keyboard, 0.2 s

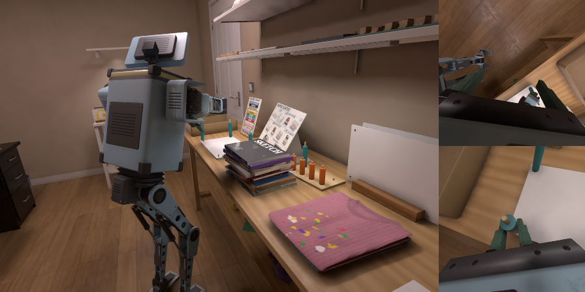R -154 434 1717, 38 81 43, 75 0 -66, 23. L -405 240 1678, 0 100 3, 58 -2 81, 110. Base. Camera 535, -2 31 95, 100 7 0

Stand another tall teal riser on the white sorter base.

R> a2 x22
